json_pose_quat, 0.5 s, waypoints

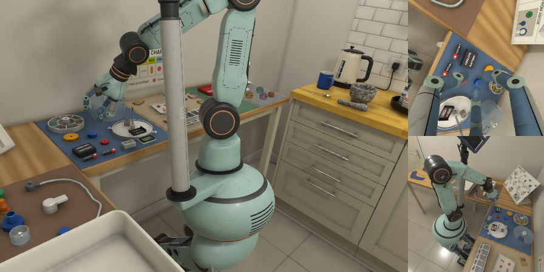R 226 293 160, 35 35 -87, 93 0 38, 29, tips 0 -23 147, 20 11 147, -19 11 147. Base. Camera -639 678 582, 62 -63 -47, -68 -73 10
{"arm": {"position": [0.226, 0.293, 0.160], "rotation": [0.009, 0.658, 0.708, 0.257], "gripper": 0.029, "thumb": [0.000, -0.023, 0.147], "index": [0.020, 0.011, 0.147], "middle": [-0.019, 0.011, 0.147]}, "base": [0.000, 0.000, 0.000]}

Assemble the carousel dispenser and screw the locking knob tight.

{"arm": {"position": [0.224, 0.331, 0.044], "rotation": [-0.002, 0.673, 0.740, 0.002], "gripper": 0.030, "middle": [-0.020, 0.012, 0.147]}}
